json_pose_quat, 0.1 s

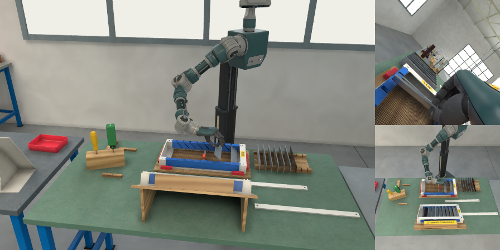R 316 -459 101, 47 28 -84, 54 66 53, 0, tips 15 31 124, 19 44 118, 5 44 112, -12 68 121, -28 70 109. Base. Camera 1384 -1490 926, -71 55 -43, 61 79 0
{"arm": {"position": [0.316, -0.459, 0.101], "rotation": [0.174, 0.345, 0.894, 0.227], "gripper": 0.000, "thumb": [0.015, 0.031, 0.124], "index": [0.019, 0.044, 0.118], "middle": [0.005, 0.044, 0.112], "ring": [-0.012, 0.068, 0.121], "little": [-0.028, 0.070, 0.109]}, "base": [0.000, 0.000, 0.000]}

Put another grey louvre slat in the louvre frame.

{"arm": {"position": [0.319, -0.455, 0.097], "rotation": [0.170, 0.359, 0.888, 0.230], "thumb": [0.016, 0.048, 0.119], "index": [0.020, 0.038, 0.115], "middle": [0.005, 0.041, 0.110], "ring": [-0.012, 0.068, 0.122]}}
